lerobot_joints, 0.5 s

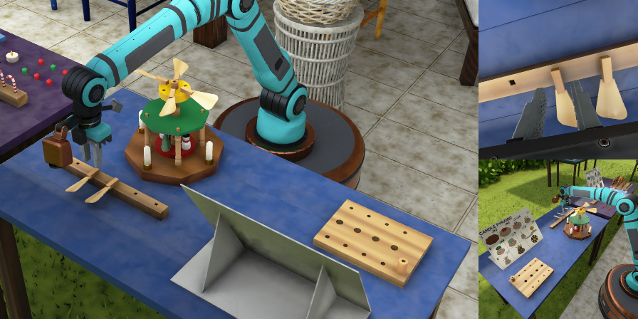R joints 7 28 73 0 79 -4, 923 -99 81, 0 0 -100, 5 100 0, 30. Camera 1942 958 1230, -67 -40 -62, -54 84 5
{"j1.pos": 6.5, "j2.pos": 27.7, "j3.pos": 72.7, "j4.pos": -0.1, "j5.pos": 79.4, "j6.pos": -3.8, "grip.pos": 27}

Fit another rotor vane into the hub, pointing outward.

{"j1.pos": 6.6, "j2.pos": 28.1, "j3.pos": 74.4, "j4.pos": 0.3, "j5.pos": 77.0, "j6.pos": -5.4, "grip.pos": 27}
